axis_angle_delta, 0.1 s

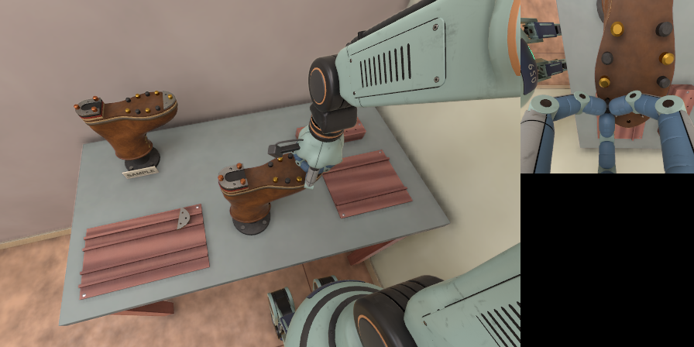R 286 15 259, -1 1 -100, 87 -50 -1, 6, tips 0 -10 132, 9 6 132, -10 6 132. Base. Head -14 60. Camera 38 194 747, 49 -12 -86, -24 -97 0

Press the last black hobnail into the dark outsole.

position: 0.0 0.0 -0.7; gripper: 1.0; thumb: 0.0 1.8 -1.5; index: -2.2 -1.6 -2.4; middle: 2.4 -1.2 -2.5
base: 0.0 0.0 0.0
